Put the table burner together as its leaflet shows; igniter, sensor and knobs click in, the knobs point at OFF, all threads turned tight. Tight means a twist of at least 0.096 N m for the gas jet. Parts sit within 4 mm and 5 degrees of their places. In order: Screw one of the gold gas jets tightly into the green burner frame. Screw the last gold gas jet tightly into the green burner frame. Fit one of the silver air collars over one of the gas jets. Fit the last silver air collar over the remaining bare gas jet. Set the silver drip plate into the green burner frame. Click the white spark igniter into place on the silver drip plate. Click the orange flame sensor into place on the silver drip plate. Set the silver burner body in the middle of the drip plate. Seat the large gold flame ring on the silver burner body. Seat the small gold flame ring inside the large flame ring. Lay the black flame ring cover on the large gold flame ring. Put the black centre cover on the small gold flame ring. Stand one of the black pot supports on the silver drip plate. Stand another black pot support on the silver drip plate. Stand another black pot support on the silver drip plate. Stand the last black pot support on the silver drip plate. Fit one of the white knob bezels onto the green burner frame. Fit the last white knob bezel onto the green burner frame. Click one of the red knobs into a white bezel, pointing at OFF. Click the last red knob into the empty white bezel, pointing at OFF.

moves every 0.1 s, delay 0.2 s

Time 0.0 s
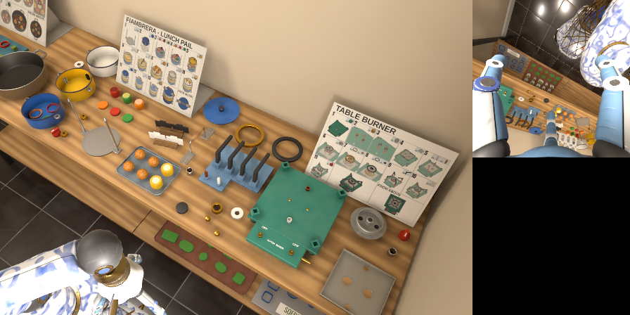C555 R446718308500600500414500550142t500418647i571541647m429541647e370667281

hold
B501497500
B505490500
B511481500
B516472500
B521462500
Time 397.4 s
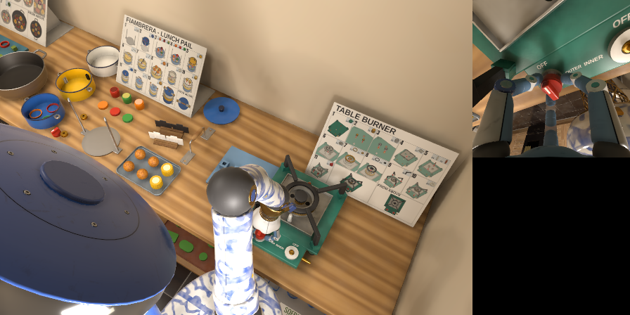C555 R526790378490600503493502400035t500476646i522514647m477512647e501660342

Rt500498501
hold
hold
R500486500
R500471499
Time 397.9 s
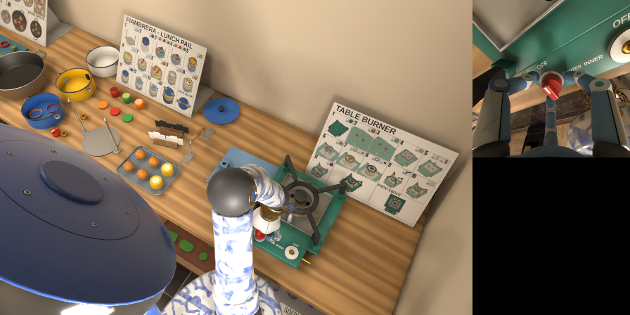C555 R526790378490599503493502400046t500469647i527516647m473515647e501660342

R500457499
R501451499
R501455499
R501465499
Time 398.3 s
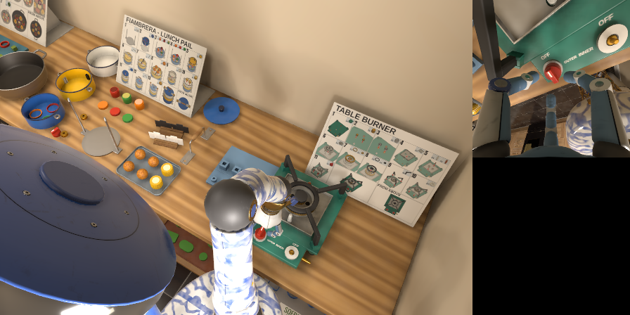C555 R526777378490599503493503400046t500469647i527516647m473515647e501655333

R500480499
R500492500
hold
hold
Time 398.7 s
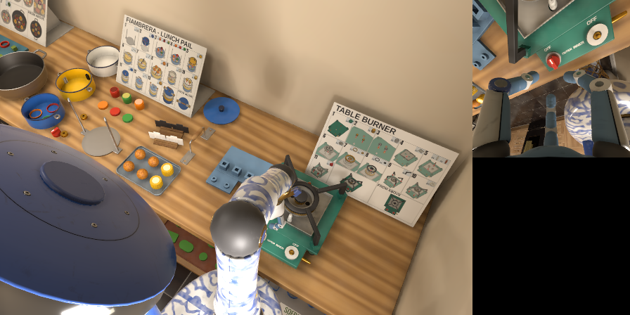C555 R526765378490599503493503400046t500469647i527516647m473515647e504651319

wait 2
B500501500
B500504500
R500500500 B500510500
B500516500
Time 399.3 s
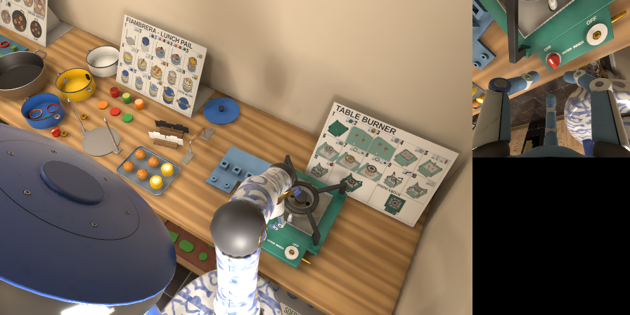C555 R526765378490599503493502400046t500469647i527516647m473515647e504651319

B500521500
B500525501
B500530501
B499535500
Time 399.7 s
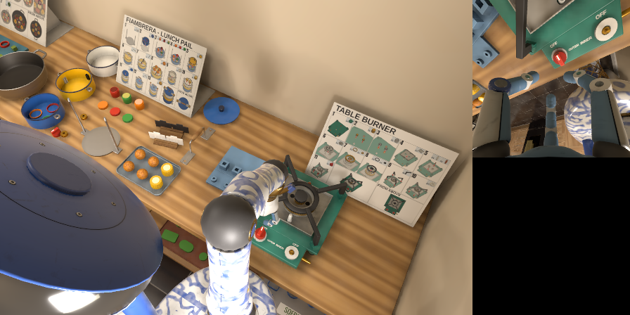C555 R521765381490599503493502400046t500469647i527516647m473515647e499651322

B499539500
B500543501
R500500500 B500546501
B500549500
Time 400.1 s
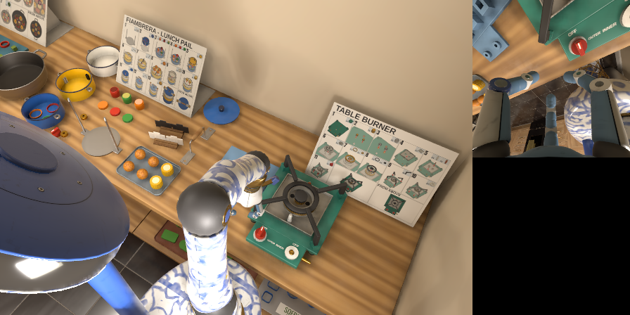C555 R509765389490599503494502400046t500469647i527516647m473515647e487651329

B499551500
B499553501
B500555501
B500556501
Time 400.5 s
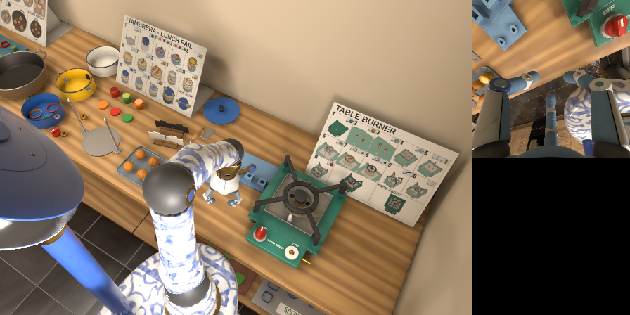C555 R492765399490599503494502400046t500469647i527516647m473515647e470651340

B500555501
B499554501
B499554500
B500552500
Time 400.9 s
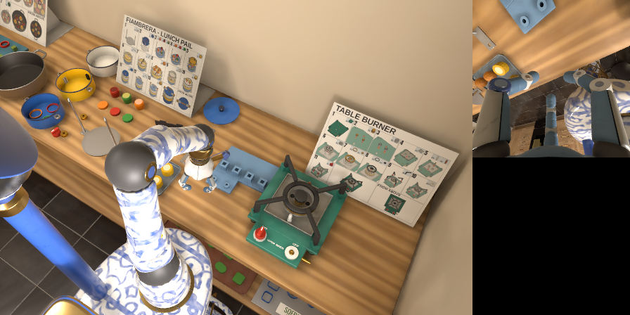C555 R472765411490599503494502400046t500469647i527516647m473515647e450651352

B500550501
B500547501
B499544500
B500541500
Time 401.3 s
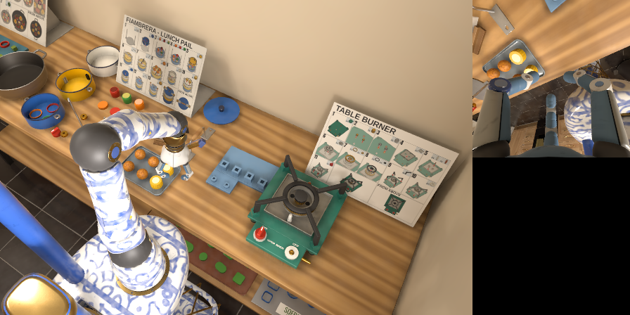C555 R453765423490599503494502400046t500469647i527516647m473515647e432651363

B500536501
B500532501
B499527500
B500523500
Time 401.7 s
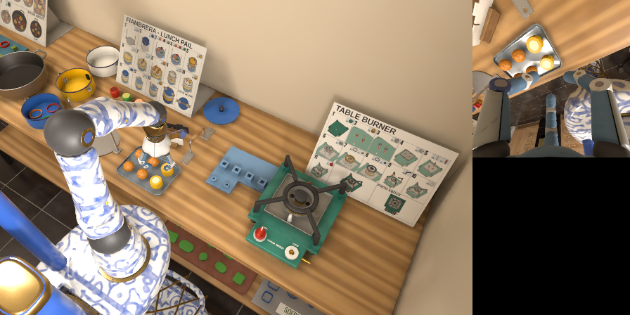C555 R438765432490599503494502400046t500469647i527516647m473515647e417651372

B500518500
B500512500
B500506500
hold
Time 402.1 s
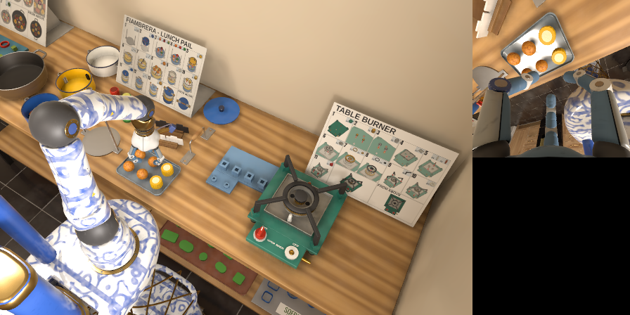C555 R430765437490599503494502400046t500469647i527516647m473515647e409651377

hold
hold
hold
R494487503500498500500
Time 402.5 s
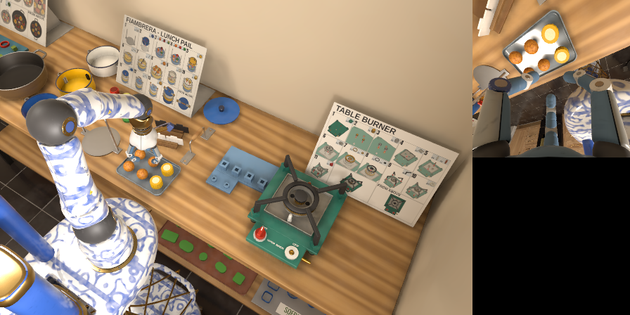C555 R429765438490599503494502400046t500469647i527516647m473515647e407651378

R486473506500495499500
R472467512501489499500
R460467519501484499500m499501500
R450471525501480498500
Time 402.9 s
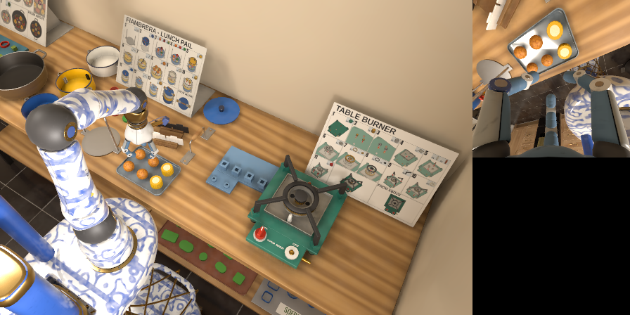C555 R425758439491600503499503400046t500469647i527516647m473515647e409650374

R446476526501479498500
R444481526501478499500
R443485527501478499500t500499500i501500500
R442488528502477499500
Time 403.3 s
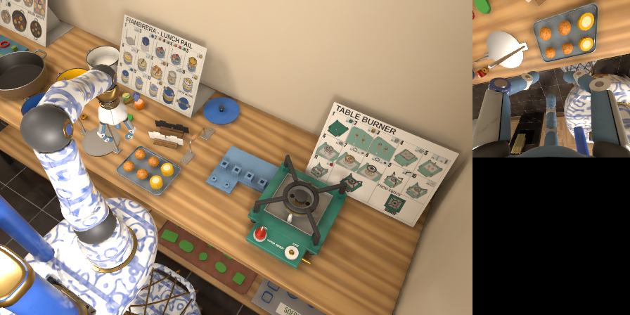C555 R405746450493600502527504404047t500469647i527516647m472516647e407650373

R442490527502477499500
R443492527501478499500
R443494528501478499500e467515527
R442497528501477499500
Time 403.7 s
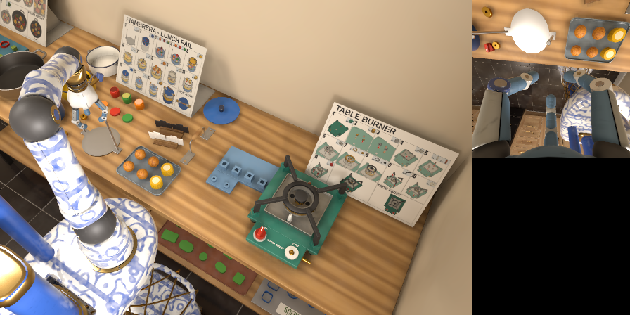C555 R381741462495600501557504418048t500468647i527516647m472516647e397653382

R441499528501477499500
R443503528501477499500
R444507528501477500500t500499500i501500500m499501500
R444511528501478500500
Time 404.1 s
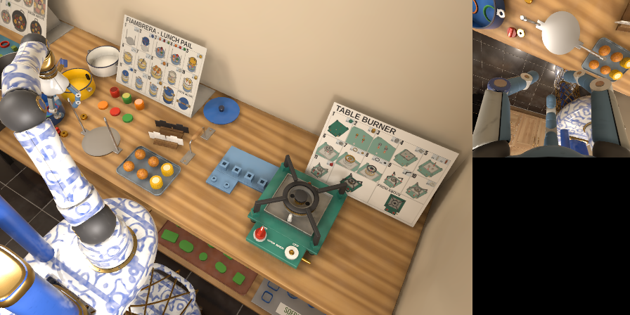C555 R357740474498600500581502441048t500468647i528516647m472516647e383661394

R445516528501479500500
R448525526501480499500
R455535523501482500500
R469548517500487500500
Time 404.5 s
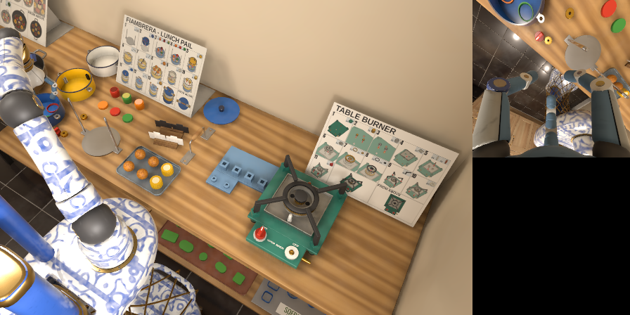C555 R334745485500600500595500469050t500467647i528516647m472517647e370676409

R483557511500492501500
R493559505
R498553502
R500541501
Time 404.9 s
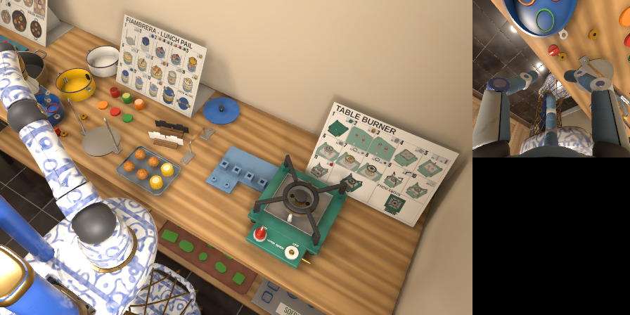C555 R322766491500600499599499486050t500467647i528516647m471517647e362695420

R501528501
R501516500
R501508500
hold
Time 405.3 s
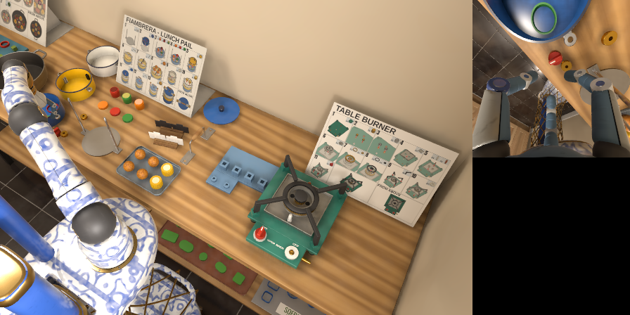C555 R322781491500600499599500485050t500467647i528516647m471517647e360700421

hold
R500500500
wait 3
R501503506500499500500
R502507512t500501500i499500500m501499500
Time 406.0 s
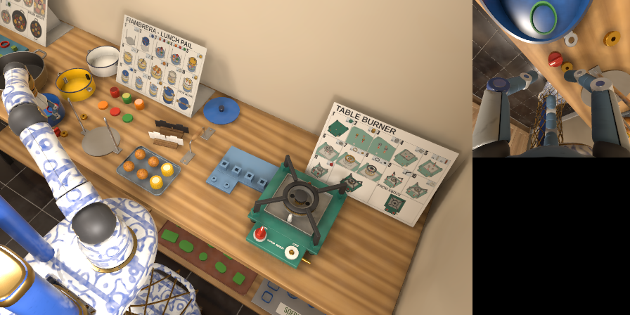C555 R322783491500600500599500485050t500467647i528516647m471517647e360700421

R502514515500499500500
R501518512501499500500
R501518507501499500500
R500515502
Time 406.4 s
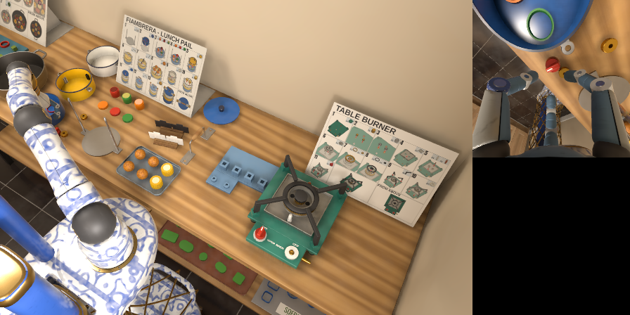C555 R322786495500600499599500487049t500468647i528516647m472516647e360706425

R500510500
R500506500
R500502500
hold
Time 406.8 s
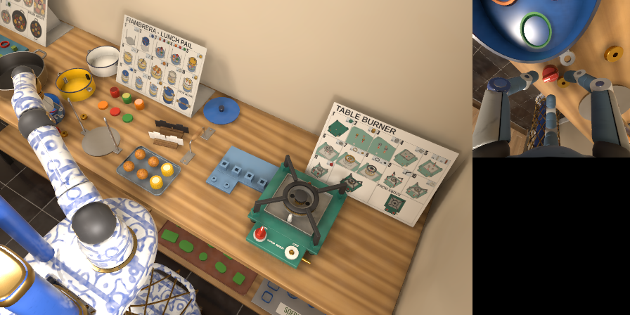C555 R323792497500600500599500488048t500468647i528516647m472516647e360711426

hold
hold
R500500500
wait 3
R500506499
R500513499
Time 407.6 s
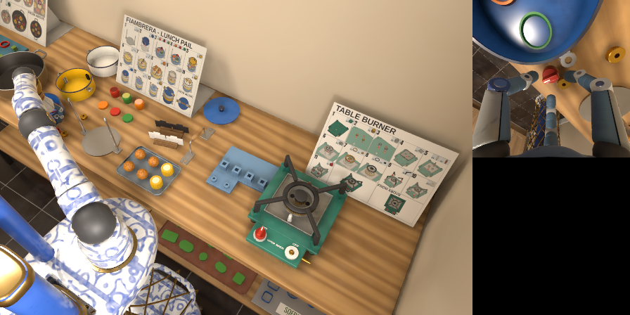C555 R323793497500600500599500488048t500468647i528516647m472516647e360711426

R500516499
R501515500
R500515500
R500513500
